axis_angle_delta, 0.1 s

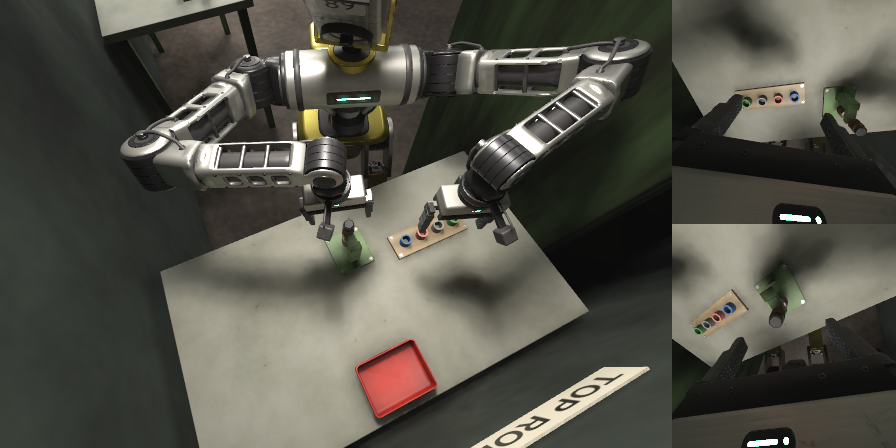R 350 -48 202, -7 12 -99, 2 -99 -12, 110. L 399 175 224, 0 0 -100, 0 -100 0, 110. Base. Camera 645 -80 793, -42 3 -91, 8 100 0

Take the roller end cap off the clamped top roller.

right position: -0.3 1.4 -0.4; rotation: -0.85 -0.50 -0.16 4.5
left position: 0.0 0.0 0.0
base: 0.0 0.0 0.0
